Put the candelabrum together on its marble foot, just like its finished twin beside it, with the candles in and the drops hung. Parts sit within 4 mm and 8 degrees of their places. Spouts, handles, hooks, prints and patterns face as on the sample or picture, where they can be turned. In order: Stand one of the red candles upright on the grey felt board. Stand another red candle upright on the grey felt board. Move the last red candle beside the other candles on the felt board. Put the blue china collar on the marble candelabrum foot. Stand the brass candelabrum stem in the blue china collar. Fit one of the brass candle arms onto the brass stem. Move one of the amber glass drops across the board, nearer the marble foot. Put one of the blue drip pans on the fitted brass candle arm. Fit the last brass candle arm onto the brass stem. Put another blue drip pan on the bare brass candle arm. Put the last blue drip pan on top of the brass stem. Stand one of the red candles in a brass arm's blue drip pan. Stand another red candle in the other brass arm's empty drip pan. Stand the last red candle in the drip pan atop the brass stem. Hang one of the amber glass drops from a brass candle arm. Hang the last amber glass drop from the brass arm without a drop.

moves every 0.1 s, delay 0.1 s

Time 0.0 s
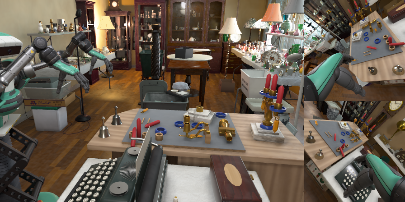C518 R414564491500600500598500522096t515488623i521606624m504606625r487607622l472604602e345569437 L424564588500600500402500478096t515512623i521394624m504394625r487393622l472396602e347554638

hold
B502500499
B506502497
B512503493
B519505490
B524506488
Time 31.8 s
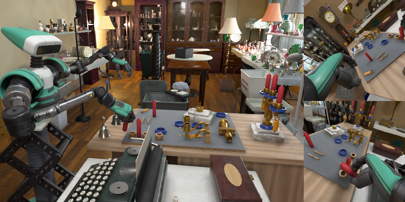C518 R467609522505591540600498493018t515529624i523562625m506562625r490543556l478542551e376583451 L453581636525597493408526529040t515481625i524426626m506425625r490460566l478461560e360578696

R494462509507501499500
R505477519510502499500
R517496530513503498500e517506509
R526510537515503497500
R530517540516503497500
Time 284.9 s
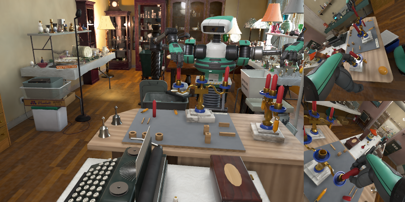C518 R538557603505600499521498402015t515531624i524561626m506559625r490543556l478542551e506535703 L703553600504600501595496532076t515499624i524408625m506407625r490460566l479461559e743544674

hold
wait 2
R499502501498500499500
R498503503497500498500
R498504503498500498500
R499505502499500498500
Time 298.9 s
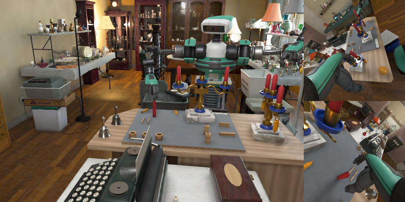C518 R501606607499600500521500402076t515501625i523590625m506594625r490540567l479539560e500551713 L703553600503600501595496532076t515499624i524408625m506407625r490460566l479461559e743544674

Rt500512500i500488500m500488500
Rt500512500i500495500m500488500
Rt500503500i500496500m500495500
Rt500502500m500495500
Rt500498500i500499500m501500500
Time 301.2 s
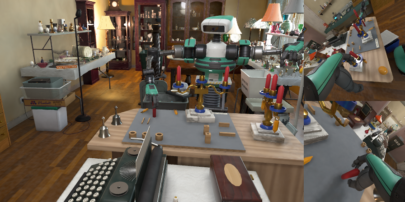C518 R501621606499600499521499402042t515519624i523575625m506575625r490540566l479539560e501555711 L703553600503600501595496532076t515499624i524408625m506407625r490460566l479461559e743544674

hold
Rt500501500
Rt500505500i500496500m500495500
hold
Rt500505500i500496500m500495500
Rt500504500i500496500m500495500
Rt500504500i500496500m500495500
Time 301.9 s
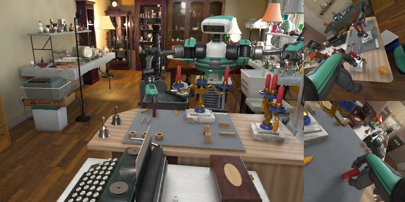C518 R501621606499600499521499402032t515524624i523571625m506570625r490540566l479539560e501555711 L703553600503600501595496532076t515499624i524408625m506407625r490460566l479461559e743544674

Rt500504500i500496500m500495500
Rt500504500i500496500m500495500
Rt500504500i500496500m500495500
Rt500504500i500496500m500495500
Rt500499500i500495500m500495500
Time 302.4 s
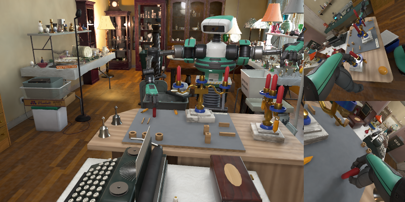C518 R501621606499600499521499402019t515529624i523565625m506562625r490540566l479539560e501555711 L703553600503600501595496532076t515499624i524408625m506407625r490460566l479461559e743544674

Rt500501500i500499500m500499500
Rt501510497i500498499m500497498r500500499l500500499
Rt502519494i499495498m500495497r500500497l500500497
Rt502522493i499491497m499491496l501500497
Rm499490496r500500497
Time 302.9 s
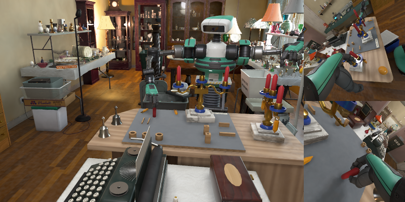C518 R501621606499600499521499402016t516531624i524563625m506560625r490540565l478539559e501555711 L703553600503600501595496532076t515499624i524408625m506407625r490460566l479461559e743544674

Ri498490497r500500497l501501498
Rr500500497l501500498
Rr500500497l500500498
Rr500500497l500500498
R500494500
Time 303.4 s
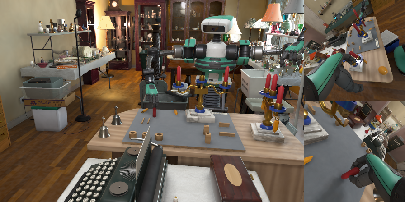C518 R501621606499600499521499402015t515532624i523563625m506560625r490540560l479540554e501555711 L703553600503600501595496532076t515499624i524408625m506407625r490460566l479461559e743544674

R500485500r500501497l500501498
R500479500
R500477500
R502475501t501519494r500501499l500501499
R506473504
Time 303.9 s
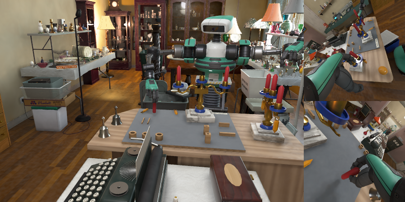C518 R501612606499600499521499402015t515532624i523563625m506560625r490541557l478541552e500553712 L703553600503600501595496532076t515499624i524408625m506407625r490460566l479461559e743544674

R515470510
R526466516r499501499
R533464521
R535463522
R535462522500500499500
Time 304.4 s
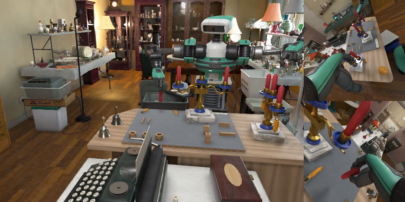C518 R514595614499600498521499402015t515532624i523563625m506560625r490542556l478542551e498549720 L703553600503600501595496532076t515499624i524408625m506407625r490460566l479461559e743544674

R535463522500500499500
R535463521
R536463521500500499500
R537463517e502488500
R539463511
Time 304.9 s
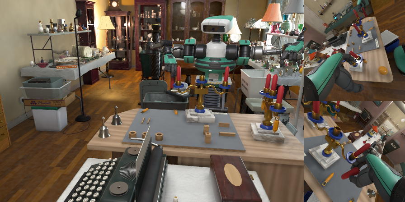C518 R533574626500600497521497402015t515532624i523563625m506560625r490542556l478542551e498546727 L703553600504600501595496532076t515499624i524408625m506407625r490460566l479461559e743544674

R541463501500500499500
R541465489
R539470478
R537474470
R536475466499500500500e522477458
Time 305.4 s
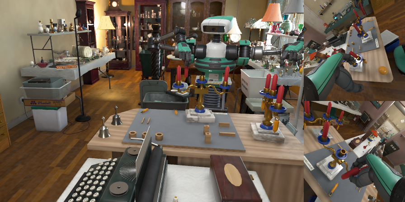C518 R555556621501600497521497402015t515532624i523563625m506560625r490542556l478542551e501536714 L703553600504600501595496532076t515499624i524408625m506407625r490460566l479461559e743544674

R535477464e525478461
R532480467e526482465
R528483471499500499500
R520493478
R511505487
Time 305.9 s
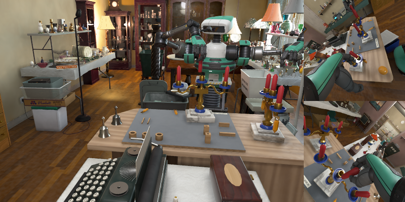C518 R572545603502600497521497402015t515532624i523563625m506560625r490542556l478542551e515526692 L703553600504600501595496532076t515499624i524408625m506407625r490460566l479461559e743544674

R504509494
R500505499499500500500
hold
hold
Rt500518493i499489496r500501500
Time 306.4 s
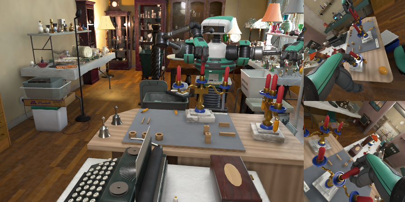C518 R574548601502600496521496402015t515532624i523563625m506560625r490542556l478542551e517526689 L703553600504600501595496532076t515499624i524408625m506407625r490460566l479461559e743544674

R500501500499500500500
R500503502498500500500
R500505503
R501505502499500500500t503519494i498491497m500490495
R501505501
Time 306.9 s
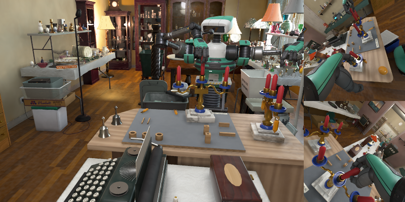C518 R574550601502600494521494402014t513532624i524562625m506560625r490543556l478542551e516527690 L703553600503600501595496532076t515499624i524408625m506407625r490460566l479461559e743544674

R500505500
R500505500
R500505500
R500505501
R500506501
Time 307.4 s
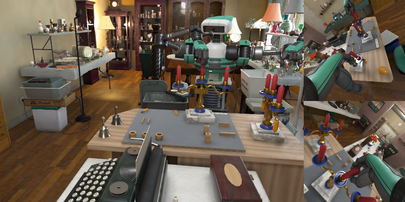C518 R574552601502600493521493402014t514531624i524562625m506560625r490543556l478542551e516528690 L703553600503600501595496532076t515499624i524408625m506407625r490460566l479461559e743544674

R500508500
R500509499
R500509499
R500509499t504519494m500491496
R500509500
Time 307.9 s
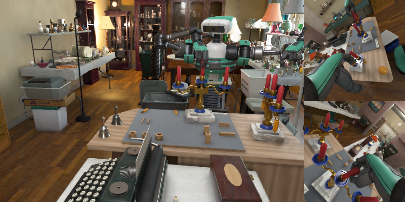C518 R574555601502600493521493402014t514532624i524562625m506560625r490543556l478542551e515529691 L703553600503600501595496532076t515499624i524408625m506407625r490460566l479461559e743544674

R500509500
R500509500
R500510500
R500510499e499500501
R500510499
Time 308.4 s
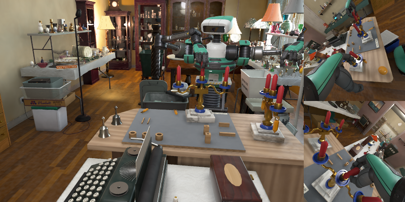C518 R574558602502600493521493403015t514531624i524562625m506560625r490543556l478542551e514531691 L703553600503600501595496532076t515499624i524408625m506407625r490460566l479461559e743544674

R500509500
hold
R500500499
hold
hold
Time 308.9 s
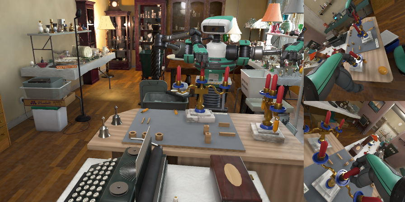C518 R574557601501600494521493402015t515531624i524562625m506560625r490543556l478542551e514530691 L703554600503600501595496532076t515499624i524408625m506407625r490460566l479461559e743544674

hold
hold
hold
Rt503515496i498492498m500493497
Rt501506499i499497499m500497499
Rt500499500i500501500m500501500
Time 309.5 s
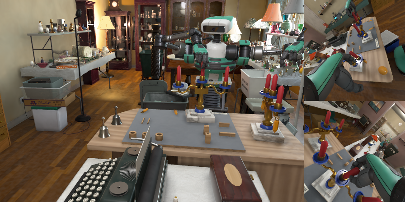C518 R574558601502600494521493402015t515531624i524562625m506560625r490543556l478542551e515530691 L703553600503600501595496532076t515499624i524408625m506407625r490460566l479461559e743544674

Rm500501500
Rt500499500i500502500m500502500
R499501500t500498500i500502500m500502500
Rt500495500i500505500m500506500r500500501l500500501
R500500500t500489500i500510500m500512500r500498503
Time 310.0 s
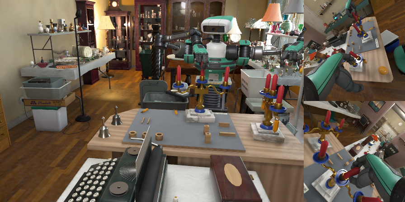C518 R574558601501600494521494402021t514529624i524566625m506563625r490543556l478542551e514530691 L703553600503600501595496532076t515499624i524408625m506407625r490460566l479461559e743544674

Rt501492500i500508500r500499503l501497503
Ri500504500r500498506l500499503
Rl501499506
Rr500500504
Rr500500502l501499503
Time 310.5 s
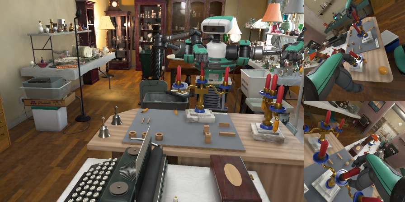C518 R574558601501600494521494402040t515520624i524574625m506574625r490540563l479540557e514530691 L703553600503600501595496532076t515499624i524408625m506407625r490460566l479461559e743544674

Rr500500502
Rl500500501
Rr500500501l500500501
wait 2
Lt500501500i498498500m500505499
Lt500505500i496494500m499522493
Lt500510500i493490500m499543473
Lt500511499i493490498m500540457
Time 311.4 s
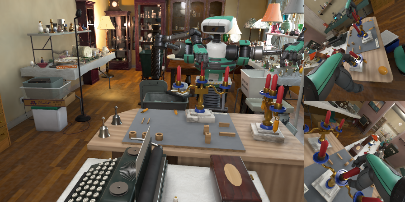C518 R574558601502600494521494402040t515520624i524574625m506574625r490540566l479539560e514530691 L703553600503600501595496532075t515501624i522405626m506416623r490460566l479461559e743544674

Lm502523464
Lt500503499
Lm500502493
Lm500500495
hold
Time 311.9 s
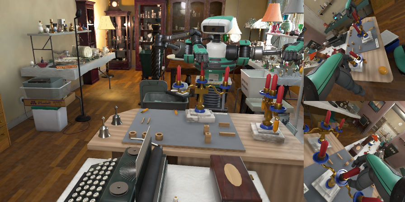C518 R574558601502600494521494402040t515520624i524574625m506574625r490540566l479539560e514530691 L703553600503600501595496532070t515511623i515395624m506457578r490460566l479461559e743544674

R500497500 L497501501t501493501i500509502
R500486500 L486505504499501500500t501487501i500515501m500500499
R500475500 L473511508498501500500t500486500i500516496
R500469501 L462516512497502500500t500488494i500513490
R500469501 L455519514497502500500t500488487i501512483
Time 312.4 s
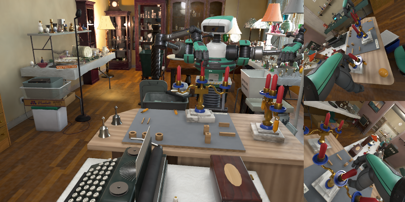C518 R574552601502600494521494402040t515520624i524574625m506574625r490540566l479539560e515528690 L697556601504600499595497532051t515499624i515411624m506457574r490460566l479461559e744545675

R500475500 L452520515497502500500t501489484i501510487
R500482499 L451521514497503501500t501491488i501509493
R499491499 L450521514497503501500i500503499
R500497500 L450521514497502501500t500497498i501503500
L451521515497502501500t500497500i500500501
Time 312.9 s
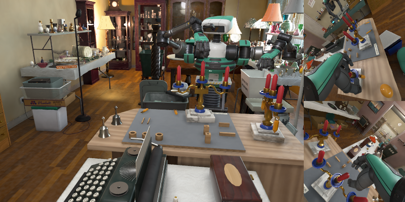C518 R574541601502600494521494402040t515520624i524574625m506574625r490540566l479539560e518524689 L671567609504600493596498527026t517483607i517427607m506457574r490460566l479461559e743547675

Re500500500 L451520515497503500500t500497499i500503499m500500499r500500499l500499499e491497485
L451520515497503500500t500498500i500501500m501500500l500499500
L451520514497502501500i500502500
L451521514497502501500t500496500i501504499m500500498r500499498l500500499
L452521514497503500500t500499500i500501500m499500500r500500501l500501500
